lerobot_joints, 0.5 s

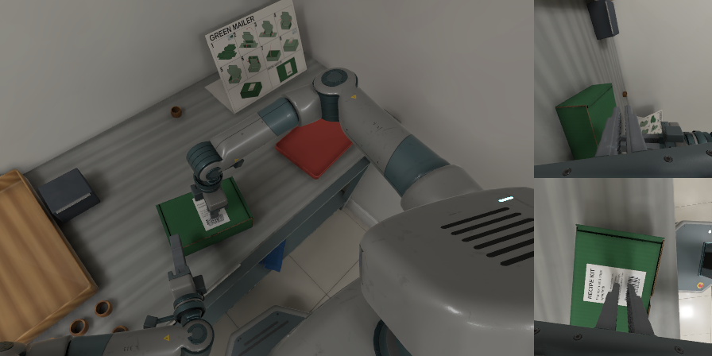R joints 80 15 -102 103 -103 78 6, 523 14 98, 1 1 -100, -99 10 -1, 14. L joints 55 41 -126 138 -48 -97 -165, 472 144 145, 95 -22 -23, 23 -3 97, 9. Torso joints 798. Base. Camera 127 155 961, 41 -34 -85, -54 -84 7
{"right_j1.pos": 80.2, "right_j2.pos": 14.8, "right_j3.pos": -101.9, "right_j4.pos": 102.6, "right_j5.pos": -103.4, "right_j6.pos": 77.5, "right_j7.pos": 6.1, "right_grip.pos": 11, "left_j1.pos": 55.3, "left_j2.pos": 41.4, "left_j3.pos": -125.8, "left_j4.pos": 138.1, "left_j5.pos": -47.9, "left_j6.pos": -97.0, "left_j7.pos": -164.9, "left_grip.pos": 7, "t1.pos": 797.6, "forward.pos": 0.0, "left.pos": 0.0, "turn_left.pos": 0.0}

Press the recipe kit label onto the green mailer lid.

{"right_j1.pos": 79.3, "right_j2.pos": 14.5, "right_j3.pos": -103.7, "right_j4.pos": 104.3, "right_j5.pos": -105.0, "right_j6.pos": 76.4, "right_j7.pos": 8.8, "right_grip.pos": 11, "left_j1.pos": 55.4, "left_j2.pos": 41.3, "left_j3.pos": -125.7, "left_j4.pos": 138.1, "left_j5.pos": -47.7, "left_j6.pos": -97.0, "left_j7.pos": -165.0, "left_grip.pos": 7, "t1.pos": 796.3, "forward.pos": 0.0, "left.pos": 0.0, "turn_left.pos": 0.0}
